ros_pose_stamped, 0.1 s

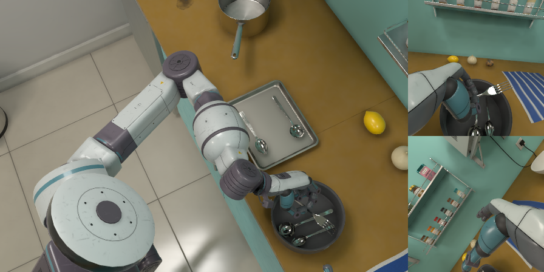R 638 -353 281, 60 79 -10, 79 -61 -9, 119, tips 21 -14 152, 30 130 154, 6 130 155. L 661 -121 102, 16 -57 -80, -96 -26 -1, 0, tips 24 -47 134, 28 -65 135, 9 -56 78. Camera 321 -409 1525, 12 40 -91, 90 -44 -8
right_pose: {position: {x: 0.6381, y: -0.3532, z: 0.2813}, orientation: {x: -0.679, y: -0.300, z: -0.586, w: 0.324}}
right_gripper: {position: 0.1190}
right_thumb: {thumb_x: 0.0213, thumb_y: -0.0136, thumb_z: 0.1519}
right_index: {index_x: 0.0300, index_y: 0.1296, index_z: 0.1536}
right_middle: {middle_x: 0.0057, middle_y: 0.1303, middle_z: 0.1545}
left_pose: {position: {x: 0.6605, y: -0.1210, z: 0.1022}, orientation: {x: 0.753, y: -0.578, z: 0.252, w: 0.188}}
left_gripper: {position: 0.0000}
left_thumb: {thumb_x: 0.0238, thumb_y: -0.0466, thumb_z: 0.1342}
left_index: {index_x: 0.0278, index_y: -0.0655, index_z: 0.1347}
left_middle: {middle_x: 0.0086, middle_y: -0.0561, middle_z: 0.0784}

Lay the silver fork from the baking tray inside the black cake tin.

right_pose: {position: {x: 0.6385, y: -0.3532, z: 0.2811}, orientation: {x: -0.679, y: -0.300, z: -0.586, w: 0.324}}
left_pose: {position: {x: 0.6607, y: -0.1198, z: 0.0630}, orientation: {x: 0.760, y: -0.577, z: 0.241, w: 0.176}}
left_thumb: {thumb_x: 0.0258, thumb_y: -0.0543, thumb_z: 0.1296}
left_index: {index_x: 0.0288, index_y: -0.0601, index_z: 0.1318}
left_middle: {middle_x: 0.0086, middle_y: -0.0561, middle_z: 0.0776}
